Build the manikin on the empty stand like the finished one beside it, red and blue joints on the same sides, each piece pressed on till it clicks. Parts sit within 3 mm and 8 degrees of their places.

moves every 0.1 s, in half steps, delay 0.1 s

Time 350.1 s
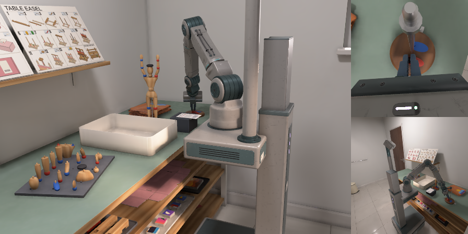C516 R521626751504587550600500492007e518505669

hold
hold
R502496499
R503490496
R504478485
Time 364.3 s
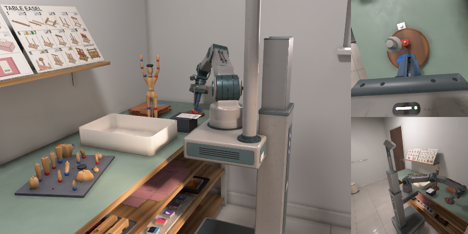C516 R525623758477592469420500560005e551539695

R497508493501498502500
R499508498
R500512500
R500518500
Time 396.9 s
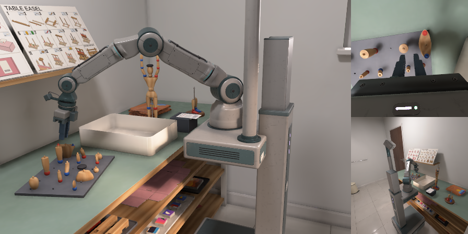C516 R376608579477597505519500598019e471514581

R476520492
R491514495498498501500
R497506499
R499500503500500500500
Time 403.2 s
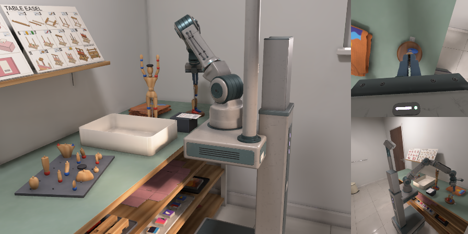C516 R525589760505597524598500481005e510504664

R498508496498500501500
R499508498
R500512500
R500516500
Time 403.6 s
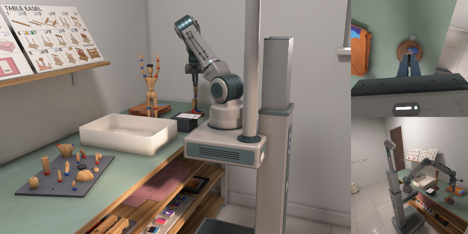C516 R525591759504597523598500481005e510504664

R500522500
R500524500
R499526498
R499522498
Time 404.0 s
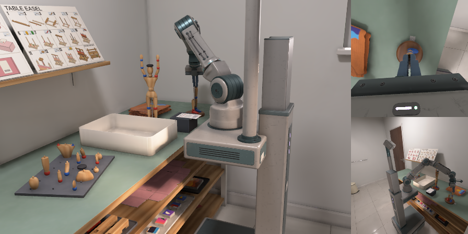C516 R525593759504597524598500481005e510505664

R500512500
R500502500
R500500500
hold
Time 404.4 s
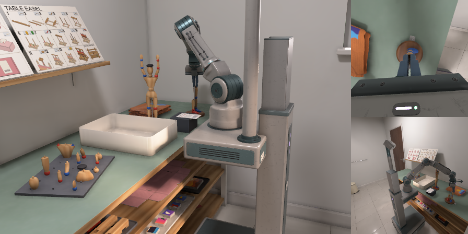C516 R525593759504597523598500481005e510505664

hold
R500500500500500500510
R500500500500500500508
hold
hold
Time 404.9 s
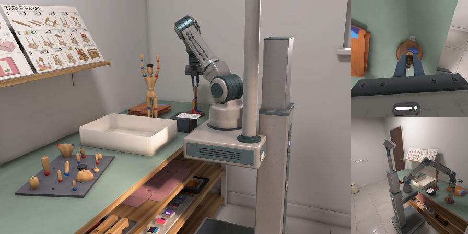C516 R525593759504597523598500481015e510505664

R500496500
R504488498
R513476496
R525460488
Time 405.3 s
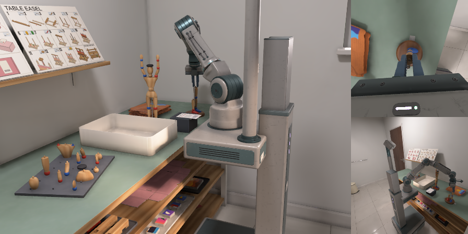C516 R526592759504597523598500481013e510504664

R531446476
R528434458500498500500
R514430438500496500500
R496434418500494500500
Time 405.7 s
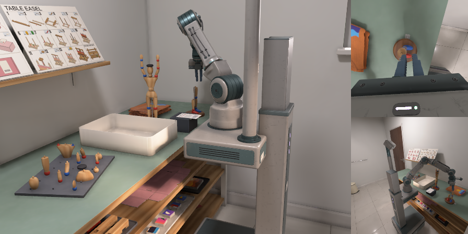C516 R531581754504597523598500482013e513497658

R474446399499492498500
R454458385499488498500
R438468379499484498500e526444383
R429478379500482500500e538450389
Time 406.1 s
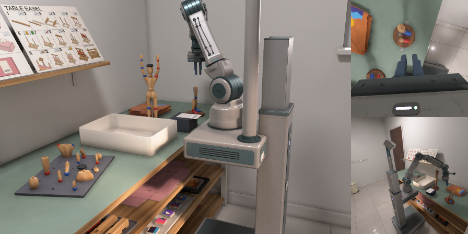C516 R527570734503597524599500488013e517483638

R422488380498478501500
R421494381498474501500
R418500384499472498500
R414504386499472498500
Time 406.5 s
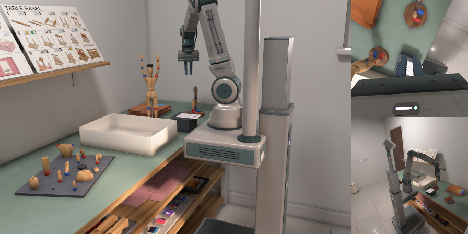C516 R511566709499597524600500504013e529474617

R411506388498470501500
R412508387498470501500
R411510389498470501500
R410514390500470500500
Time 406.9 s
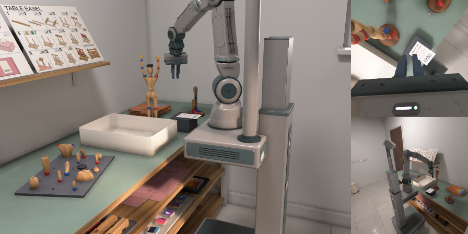C516 R493567686494597523597500525013e545471610

R408516391500470500506
R408518391498470501500
R409520393498470501500
R407520394498468501500
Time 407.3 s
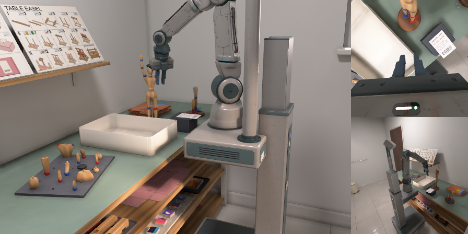C516 R473571663489597522589500545019e544471609

R407520394500468500500
R405522395498470501500
R405524395498470501500
R406526396498470501500
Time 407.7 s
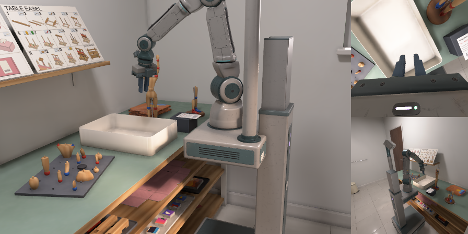C516 R454575640485597519577500564019e533472604

R406528396500470500500e428522457
R406528396500470500500e427526455
R406528396498470501500e426530458
R405530399499470503500
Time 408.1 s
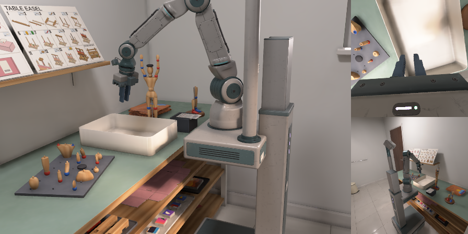C516 R434581618482597515561499579019e517476596

R406532401499470503500
R405532399498470501500
R406532401498472501500
R404534402500474500500
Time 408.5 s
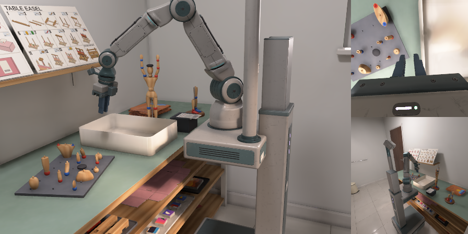C516 R414587597479597510543500591019e501485588

R404538402501478502500
R405540404499480503500
R406540405498484501500
R407542407498488501500
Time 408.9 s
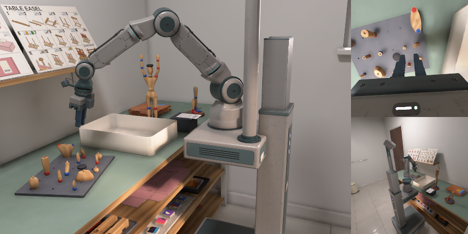C516 R394595576477597507527500596019e486499580

R411544412499490503500
R421544423501494502500
R435540438
R448540452
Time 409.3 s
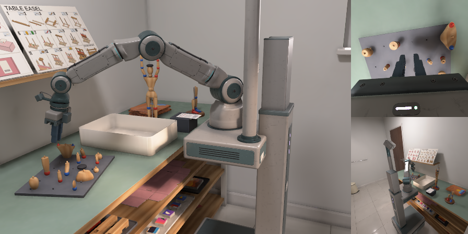C516 R376604557477597505520500598019e471520572

R467532467499498503500
R481524484
R493512495
R497506499
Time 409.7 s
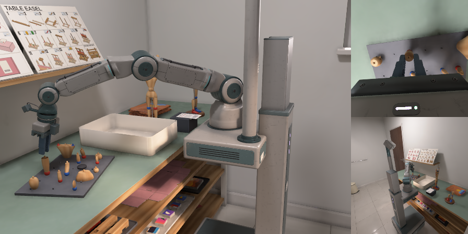C516 R368611550476597505519500598019e465535569

hold
hold
hold
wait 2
R499498503
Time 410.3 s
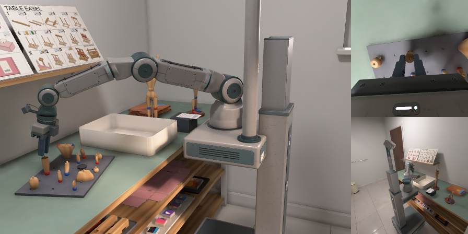C516 R368612549476597505519500598019e465536569

hold
hold
hold
R502512499
R502522499
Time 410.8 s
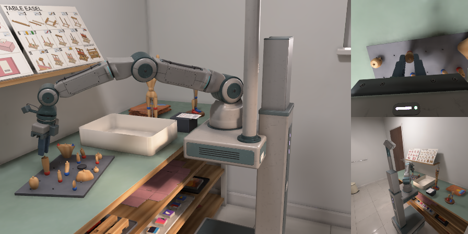C516 R367612550476597505519500598019e464536570

R502520499
R500508500500500500482
hold
R500500500
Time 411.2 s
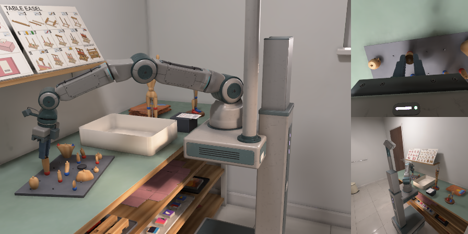C516 R368615549476597505518500598005e464537569

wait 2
R500494500
R501482502
R504460503
R511440508
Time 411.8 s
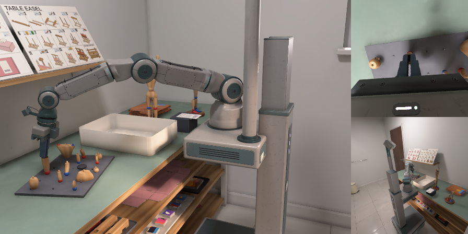C516 R368613549476597505519500598005e464537569

R524422522500502500500
R541412540499504498500
R565412562499508498500
R582418578500510500500e578374525
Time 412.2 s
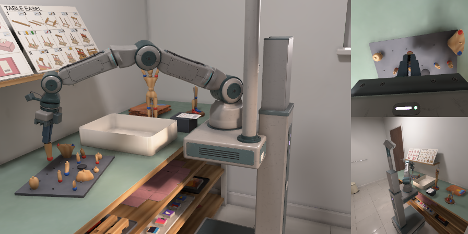C516 R372598554476597505520500598005e470523572

R596430589500514500500
R601442596502518499500
R602456602501524497500
R602462602501526497500
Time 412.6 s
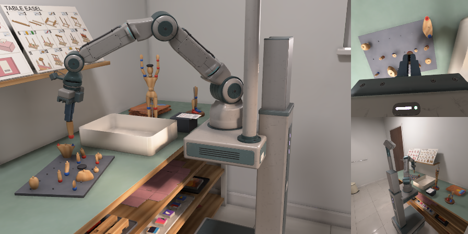C516 R391584572476597507529501596005e487497578

R603468604501530497500
R604472605502532499500
R605478607502534499500
R605482607500534500500
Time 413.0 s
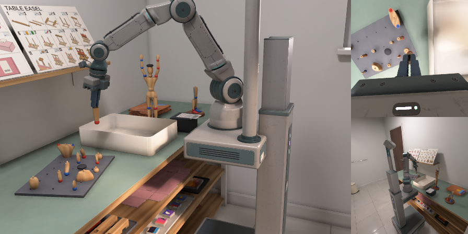C516 R413577593479597511548500588005e505483586

R604484610500536500500
R604486610501536497500
R602490611501534497500
R600492612502534499500
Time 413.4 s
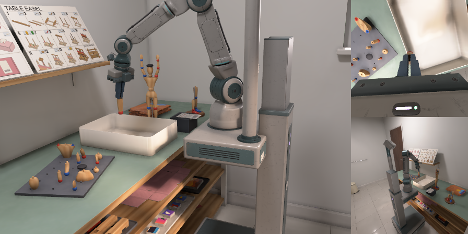C516 R435574615482597516568501573005e522475596

R601494613502534499500
R600496612502534499500
R600498612500534500500
R599500614500534500500
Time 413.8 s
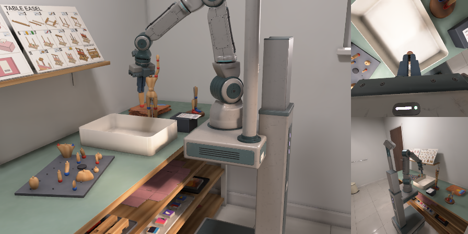C516 R457573638486597520584500555005e537471605

R597502615502534499500
R596504616501534497500
R596504616501534497500
R594506617502534499500
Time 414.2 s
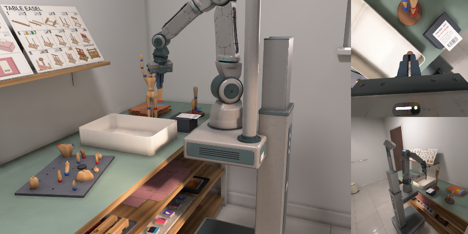C516 R478573662492597522594501533005e546471609

R590508619502534499500
R587512620502534499500
R586514623502532499500e403512515
R585516626502530499500
